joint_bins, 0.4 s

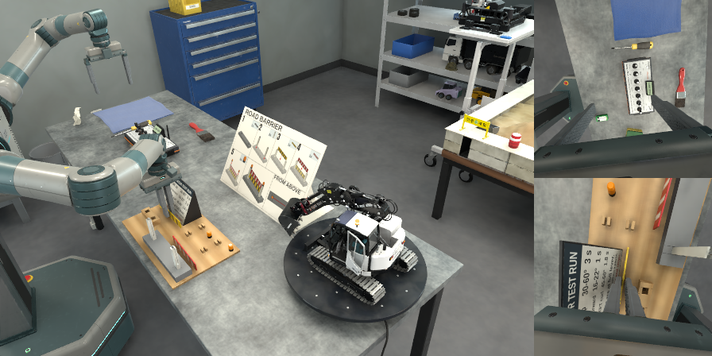R joints 98 56 -107 118 -92 78 -39, 524 -301 33, 0 0 -100, -98 -20 0, 10. L joints 123 51 -97 111 -64 100 -19, 509 276 305, 0 0 -100, 98 18 0, 128. Torso joints 521. Base. Camera 373 -1454 878, 35 76 -55, 89 -45 -6

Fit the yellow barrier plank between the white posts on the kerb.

128 128 128 127 128 128 127 0 128 128 128 128 128 128 128 255 128 128 128 128
